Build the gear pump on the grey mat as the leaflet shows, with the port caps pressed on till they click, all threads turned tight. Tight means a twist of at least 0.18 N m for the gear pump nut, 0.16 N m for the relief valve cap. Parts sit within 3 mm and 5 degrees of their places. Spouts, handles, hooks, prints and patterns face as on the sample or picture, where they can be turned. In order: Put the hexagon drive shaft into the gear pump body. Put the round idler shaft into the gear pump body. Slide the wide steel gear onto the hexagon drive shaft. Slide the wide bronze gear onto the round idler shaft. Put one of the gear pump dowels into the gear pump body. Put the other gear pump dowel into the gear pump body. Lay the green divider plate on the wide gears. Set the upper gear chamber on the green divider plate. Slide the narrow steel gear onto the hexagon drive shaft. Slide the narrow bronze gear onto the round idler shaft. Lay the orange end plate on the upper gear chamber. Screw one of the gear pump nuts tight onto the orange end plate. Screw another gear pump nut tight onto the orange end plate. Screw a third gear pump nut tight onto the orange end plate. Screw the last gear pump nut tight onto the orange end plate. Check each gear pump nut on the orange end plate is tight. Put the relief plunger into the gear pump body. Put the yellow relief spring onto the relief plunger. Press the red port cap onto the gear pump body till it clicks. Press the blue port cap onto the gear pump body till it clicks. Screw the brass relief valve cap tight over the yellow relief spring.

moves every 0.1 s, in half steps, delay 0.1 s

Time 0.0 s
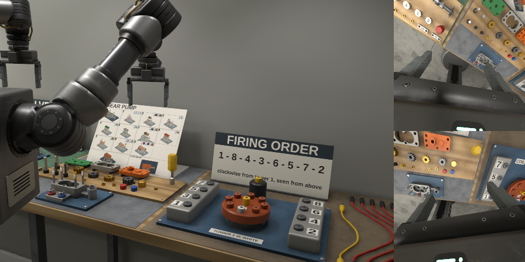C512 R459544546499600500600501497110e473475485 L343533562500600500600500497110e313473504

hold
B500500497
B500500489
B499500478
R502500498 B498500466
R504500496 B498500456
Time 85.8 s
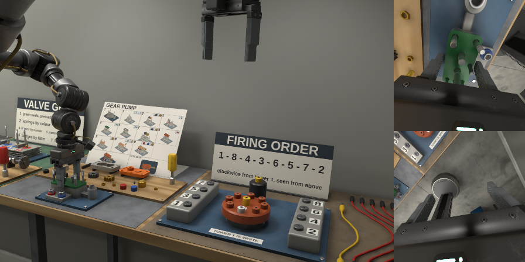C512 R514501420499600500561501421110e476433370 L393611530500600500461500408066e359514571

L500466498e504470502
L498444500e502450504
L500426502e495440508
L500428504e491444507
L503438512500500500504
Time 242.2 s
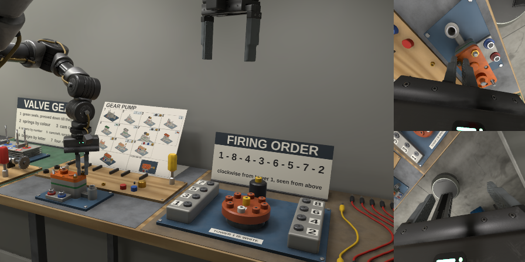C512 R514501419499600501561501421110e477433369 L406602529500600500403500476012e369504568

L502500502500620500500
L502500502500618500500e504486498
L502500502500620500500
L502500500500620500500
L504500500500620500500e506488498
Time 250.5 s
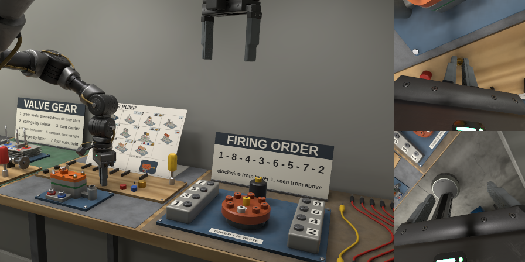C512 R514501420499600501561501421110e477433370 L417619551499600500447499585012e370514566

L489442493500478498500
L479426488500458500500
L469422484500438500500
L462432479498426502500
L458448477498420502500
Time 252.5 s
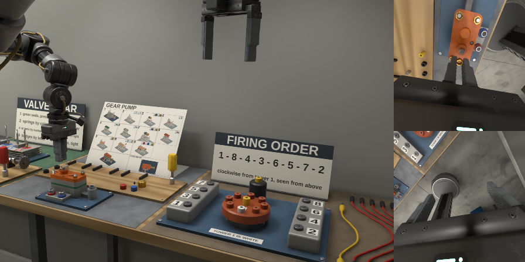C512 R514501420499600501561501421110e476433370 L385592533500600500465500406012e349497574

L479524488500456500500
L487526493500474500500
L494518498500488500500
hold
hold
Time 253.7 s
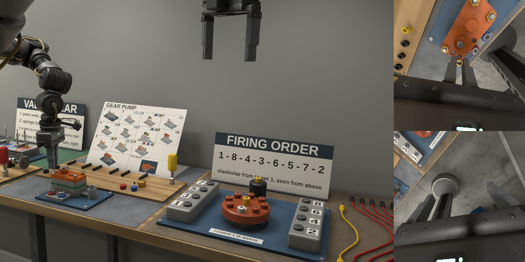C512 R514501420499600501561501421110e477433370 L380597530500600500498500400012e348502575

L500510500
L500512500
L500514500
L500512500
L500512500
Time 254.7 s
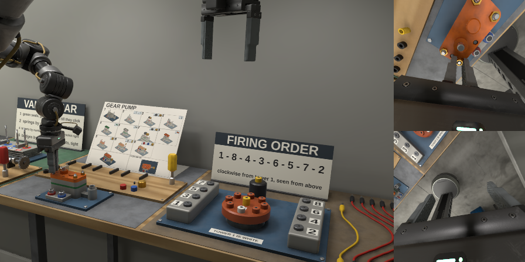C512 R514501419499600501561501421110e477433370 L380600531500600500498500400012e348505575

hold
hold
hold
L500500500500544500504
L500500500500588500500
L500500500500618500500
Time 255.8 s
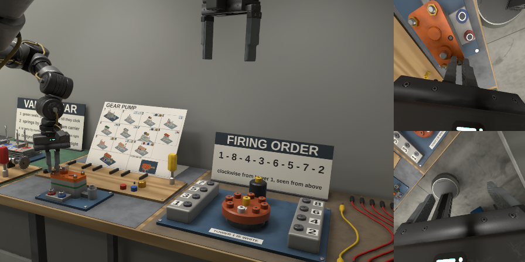C512 R514501419499600501561501421110e477433370 L380600530500600500408500460012e348506575

L500500500500624500500
L500500500500622500500e502496500
L500500500500622500500
L502500500500622500500
L502500500500624500500
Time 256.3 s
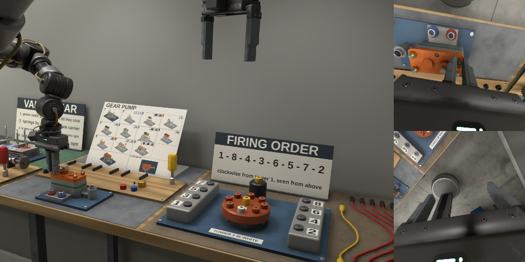C512 R514501420499600501561501421110e477433370 L380601530500600500411500546012e348505575

L502500500500624500500
L502500500500624500500e502498500
L502500500500622500500
L502500500500622500500
L502500500500624500500
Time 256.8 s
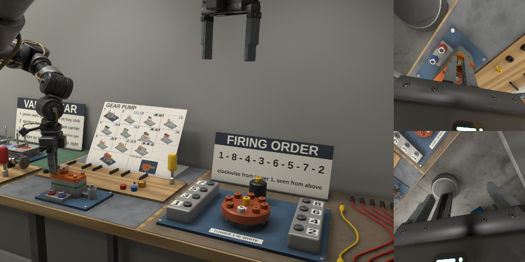C512 R514501420499600501561501421110e476433370 L380601531500600500491500600012e348506575

L502500500500624500500e500500500
L502500500500624500500
L502500500500624500500
L502500500500624500500e498500502
L502500498498622500500
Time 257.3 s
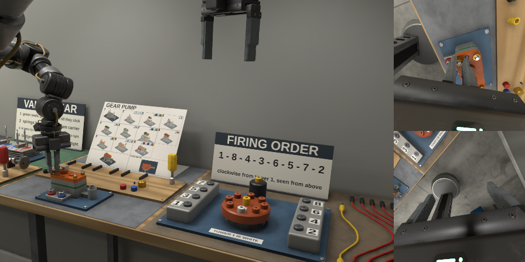C512 R514501419499600500561501421110e477433370 L380601531500600501584500554012e348506574

L502500498498622500500
L502500498498624500500
L502500498500616500500e500498502
L500500498500580500500
hold
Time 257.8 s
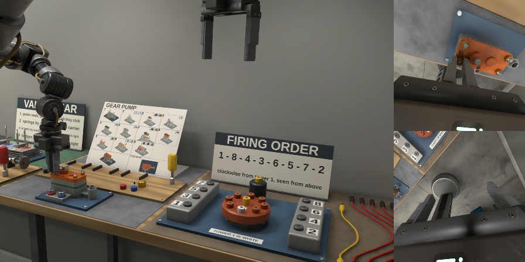C512 R514501420499600500561501421110e477433370 L380601531500600500592500462012e348507575

hold
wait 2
L500492498500500500510
L500484498500494500505
L500484498500456500500
L500490500500414500500
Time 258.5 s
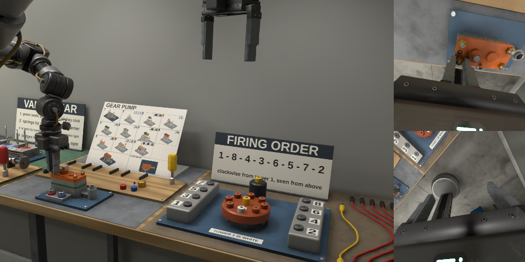C512 R514501420499600500561501421110e477433369 L380600530500600500589500455018e348506574

L500498500500384500500e500496502
L500500502500376498500
L500500502500374498500
L500500500500376500500e502498500
L500500500500376500500
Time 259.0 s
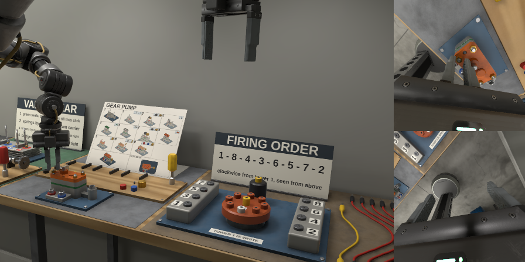C512 R514501419499600501561501421110e477433370 L381599530500600500596499527017e347505575

L500500500500376500500
L500500500500374500500e502496500
L500500500500374500500
L500500500500376500500
L500500500500376500500e502496500
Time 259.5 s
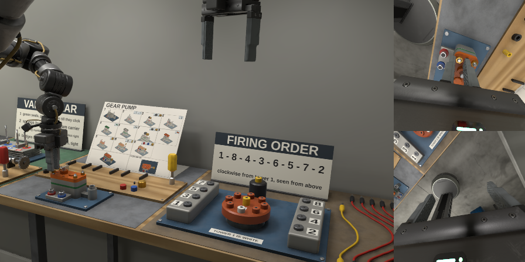C512 R514501419499600501561501421110e477433370 L381599531500600500519500598017e348504575

L498500500500376500500
L500500500500374500500
L500500498500374500500
L500500500500376500500e504494498
L500500500500376500500
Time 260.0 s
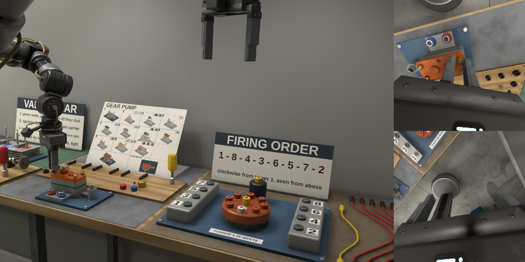C512 R514501419499600501561501421110e477433370 L381599530500600500427500568017e348504575

L500498500500376500500
L500498498500374500500
L498500500500376500500
L500500500500374500500e500496502
L500500500500374500500
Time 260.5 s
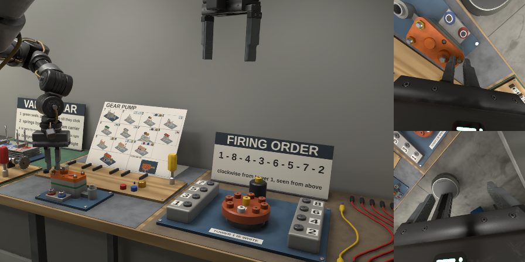C512 R514501419499600501561501421110e477433370 L381599530500600500403500475017e348504575

L500500500500374500500
L500500500500376502500
L500500500500376500500e502496500
L500500500500384500500
L500508500500420500500
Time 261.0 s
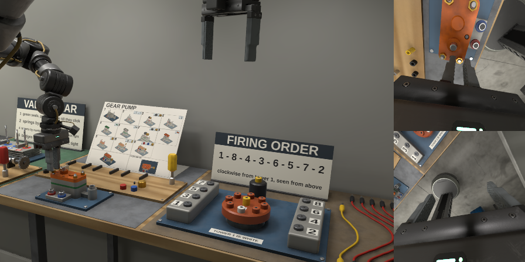C512 R514501420499600501561501421110e477433370 L381599531500600500469500405017e348504575

L500514500500460500500
L500514500
hold
hold
L498500498500502500491
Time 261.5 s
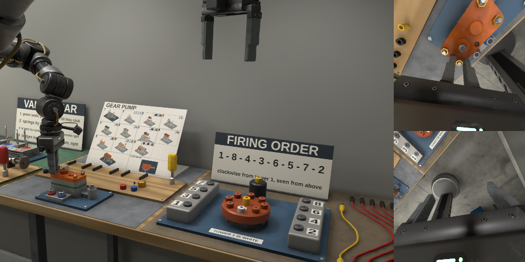C512 R514501420499600501561501421110e477433370 L381601531500600500505500400017e348505575

hold
hold
hold
L500500500500506500500
L500500500500544500495
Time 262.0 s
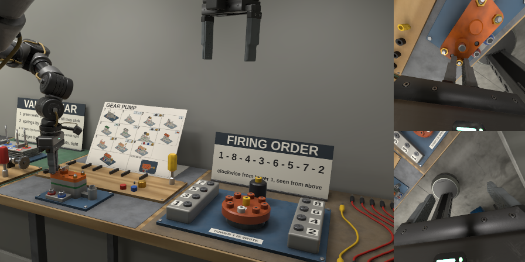C512 R514501420499600500561501421110e477433370 L380601531500600500504500400012e348505575

L500500500500588500504
L500500500500616500500e502496500
L500500500500622500500
L500500500500624500500
L500500500500626500500
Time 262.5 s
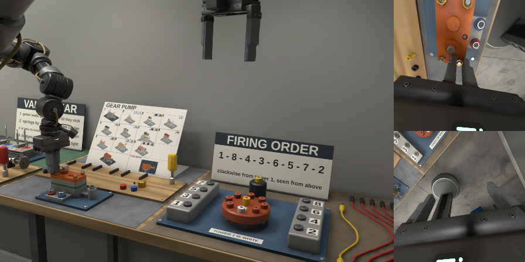C512 R514501420499600501561501421110e476433370 L380601530500600500452500413012e349505575

L500500500500626500500e502496500
L500500500500624500500
L500500500500624500500
L500500500500624500500
L500500500500624500500
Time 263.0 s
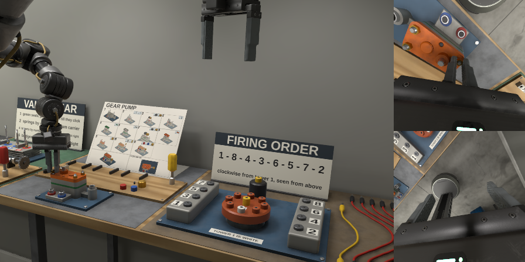C512 R514501419499600501561501421110e477433370 L380601530500600500400500504012e348505574

L502500500500624500500e504500498
L502500500500626500500
L502500500500626500500
L502500500500626500500e500502500
L502500500500624500500
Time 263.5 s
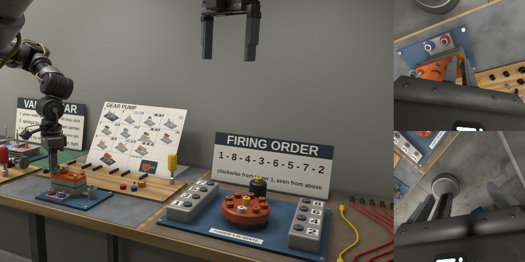C512 R514501419499600501561501421110e477433370 L380601530500600500451500587012e348506574

L502500500500626500500e502498500
L502500500500626498500
L502500500500624498500
L502500500500624500500e500500500
L502500500500624500500
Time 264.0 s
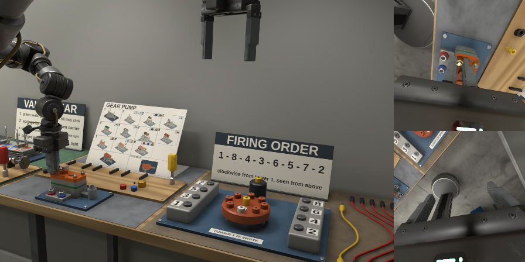C512 R514501420499600501561501421110e477433370 L380601531500600500547500588012e348506574

L502500500500624500500
L502500498500626500500e498502502
L502500498500626500500
L502500498500626500500e500498502
L502500498498618500500
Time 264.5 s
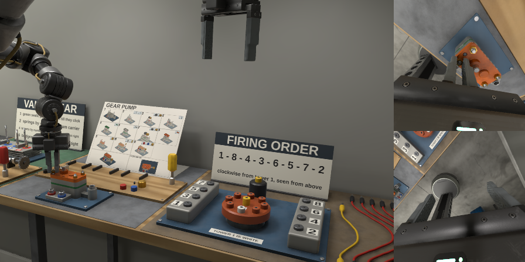C512 R514501420499600500561501421110e476433370 L380601531500600501600500508012e348506574

L500500498498580500500
hold
L500500498500508500500
hold
hold
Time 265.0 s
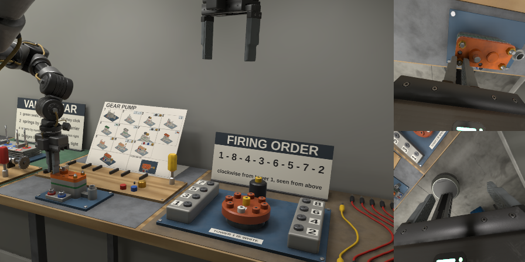C512 R514501420499600500561501421110e476433370 L380601531500600500589500454012e348506575

L500490498500500500510
L500482498500492500505
L500482500500456500500e502480500
L500492500500412500500
L500500502500384500500
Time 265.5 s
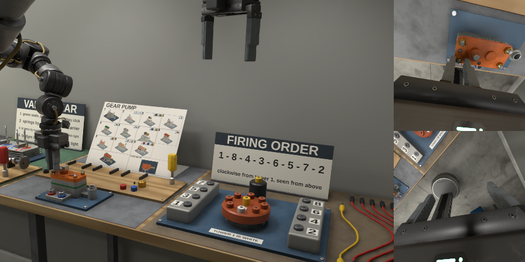C512 R514501420499600500561501421110e476433370 L381599530500600500592500461017e348504575

L500500500500376500500
L500500502500376500500e502498498
L500500500500376500500
L500500500500376500500
L500500498500374500500e504494500
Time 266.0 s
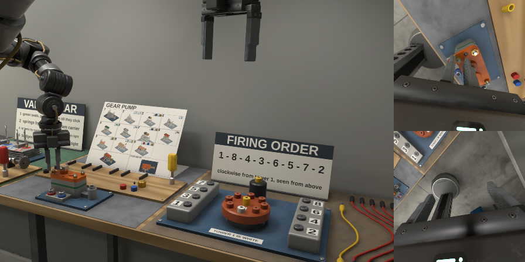C512 R514501420499600500561501421110e477433370 L381599531500600500584500554017e348504575

L500500500500374500500
L500500500500376500500
L500500500500376500500
L500500500500374500500
L500500500502376500500e506496500
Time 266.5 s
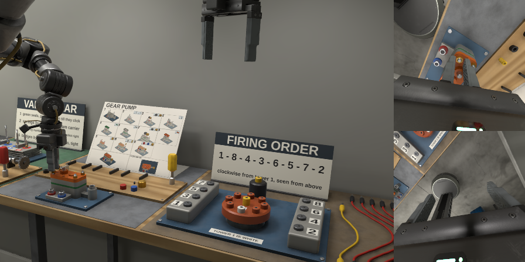C512 R514501420499600501561501421110e477433370 L381599530500600500499500600017e348504575

L498500500500376500500
L500498500500376500500
L500500500500374500500e502498500
L500500500500376500500
L498500500500378500500
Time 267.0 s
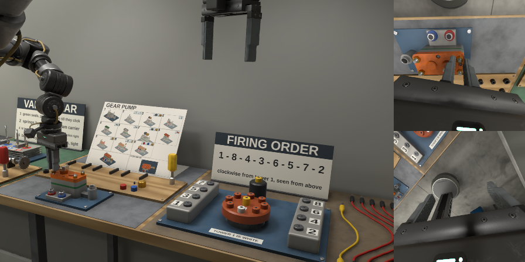C512 R514501419499600501561501421110e477433369 L381599531500600500415500552017e348503575

L498498500500376500500e502496498
L500500500500374500500
L500500500500376500500
L500500500500376500500
L500500500500374500500e502494502
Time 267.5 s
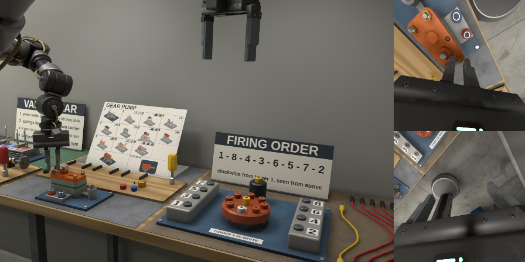C512 R514501419499600501561501421110e476433370 L381599531500600500410500457017e349503575

L500500500500374500500
L500500500500376500500
L500502498498382500500
L500508498498420500500
L500516500
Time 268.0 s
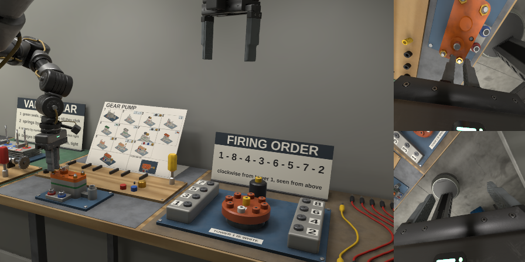C512 R514501420499600500561501421110e477433370 L381599531500600500479500402017e349503575

L500514500
hold
hold
L498500500502500500491
hold
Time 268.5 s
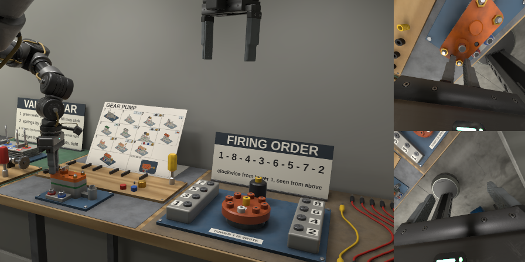C512 R514501420499600500561501421110e477433370 L381601531500600499504499400017e348505575

L500500500500500500500
hold
L500500500500508500500
L500500500500544500495e504496498
L500500500500588500504
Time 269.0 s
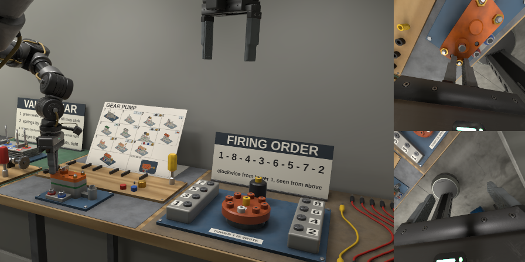C512 R514501420499600501561501421110e477433370 L380601531500600500504500400012e348505574

L500500500500616500500
L500500500500624500500e502498500
L500500500500624500500
L500500500500624500500
L500500500500626500500
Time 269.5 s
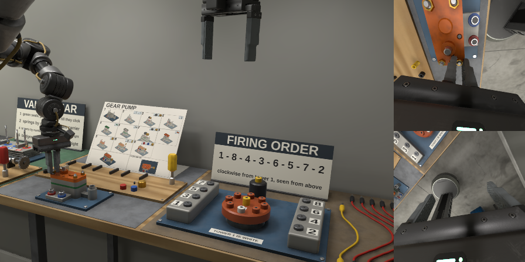C512 R514501420499600501561501421110e476433370 L380601530500600500428500431012e349504574

L500500500500626500500e502498500
L500500500500624500500
L500500500500624500500
L500500500500624500500
L502500500500626500500e502500500
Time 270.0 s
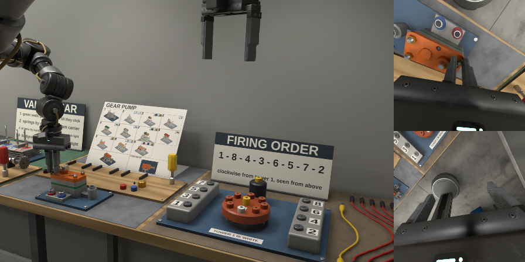C512 R514501419499600501561501421110e476433370 L380601530500600500403500524012e349505574

L502500500500624500500
L502500500500624500500
L502500500500624500500e502498500
L502500500500624500500
L502500500500626500500
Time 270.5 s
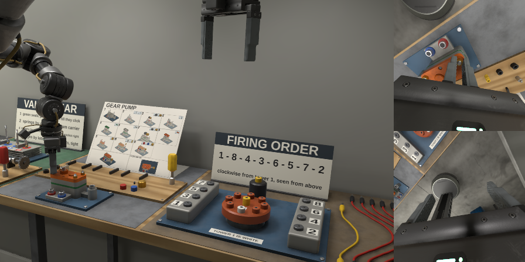C512 R514501420499600501561501421110e476433370 L380601530499600500468499595012e349505574

L502500500500624500500e496502504
L502500500498626500500
L502500500498626500500e496500500
L502500500498624500500
L502500500500624498500e498500498
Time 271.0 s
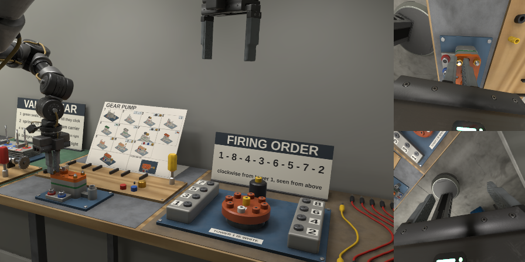C512 R514501420499600501561501421110e476433370 L380601531500600500564500577012e349505574

L502500498500624498500
L502500498500624500500
L502502498500624500500e500500502
L502502498500618500500
L502500498500582500500
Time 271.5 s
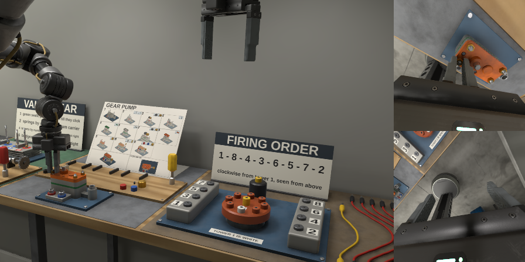C512 R514501420499600500561501421110e477433370 L380601531500600500599500488012e349505574

hold
hold
hold
L500490498498500500510
L500482498498492500505
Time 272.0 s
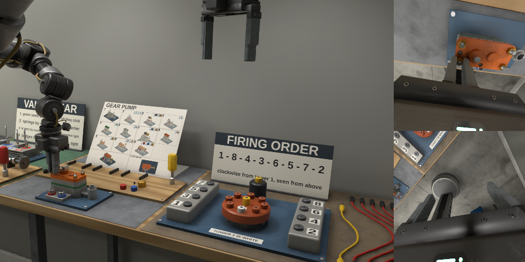C512 R514501420499600500561501421110e477433370 L380601531500600500589500454012e349505574

L500480498500454500500
L502488500502412500500e504488502
L500498500500384500500e504492498
L500500502500376500500
L500500502500374500500
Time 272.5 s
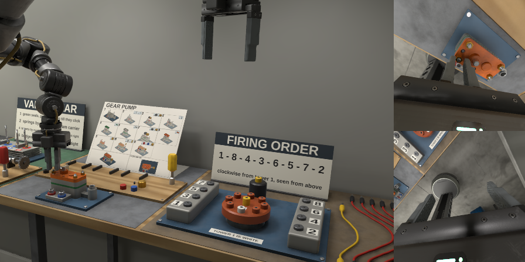C512 R514501419499600501561501421110e477433370 L381599530500600500600500506017e349503575

L500500500500374500500
L498500500500376500500e502496498
L498500500500376500500
L500500500500376500500
L500500498500376500500
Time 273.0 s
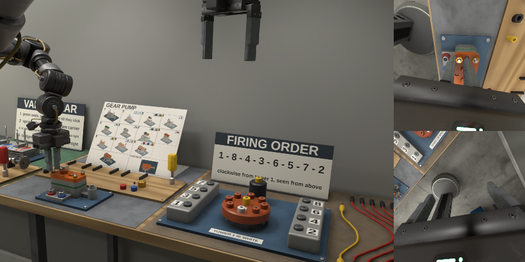C512 R514501420499600500561501421110e477433370 L380599531500600500556500583017e349502575

L500500500500374500500e504494498
L500500500500374500500
L500500500502376500500
L500500500502376500500
L500498500500376500500
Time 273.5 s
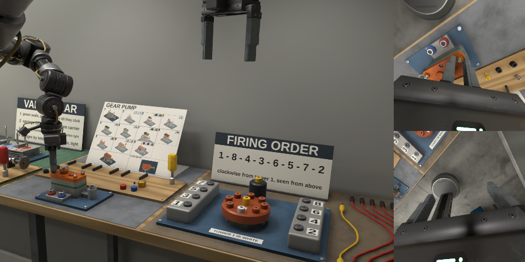C512 R514501420499600500561501421110e477433369 L381599531500600500459500591017e349502574

L500500500500376500500e500498502
L498500500500376500500
L500500500500376500500
L500498500500376500500e502492500
L500500500500376500500
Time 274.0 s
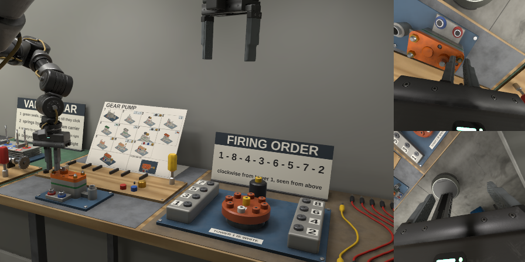C512 R514501420499600501561501421110e477433370 L381599531500600500400500505017e349502574

L500500498500376500500
L500500498500376500500
L500500500500376500500e500498502
L500500502500376500500
L500500500500376500500
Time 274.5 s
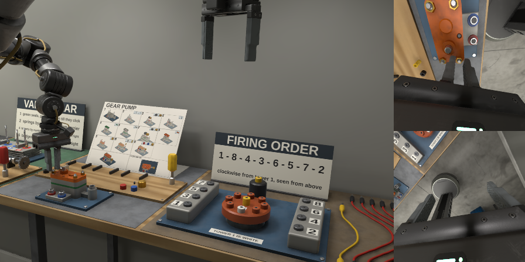C512 R514501420499600501561501421110e477433370 L381599530500600500443500418017e349502574

L498502500500384500500
L500510500500420500500e502504500
L500518500500462500500
hold
hold
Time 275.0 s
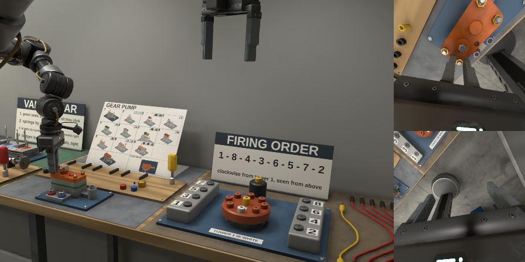C512 R514501419499600501561501421110e477433370 L381601531500600500505500400017e350503574

L500500500
L500500500500500500491
hold
hold
hold
L500500500500508500500
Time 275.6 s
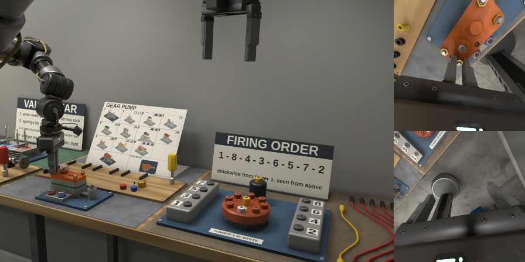C512 R514501419499600501561501421110e477433370 L381601531500600500505500400012e350503574

L500502500500546500495
L500502500500588500504
L500502500500616500500e500500502
L500502500500624500500
L500502500500624500500
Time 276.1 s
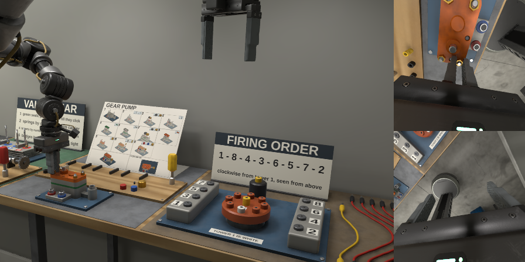C512 R514501419499600501561501421110e477433370 L381601530500600500451500413012e349504574

L500502500500624500500
L500502500500624500500e502498502
L500502500500626500500
L500502502500626500500
L500502502500624500500
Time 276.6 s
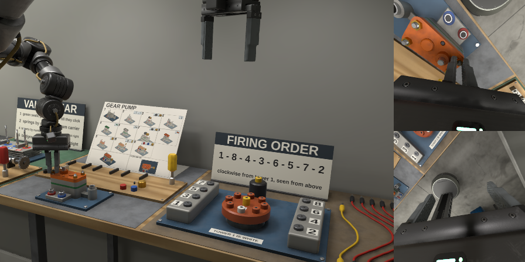C512 R514501419499600501561501421110e477433370 L380601530500600500400500495012e350503574

L502502502500624500500e500500502
L502502502500624500500
L502502502500626500500
L502502500500624500500e502502500
L502502500500624500500
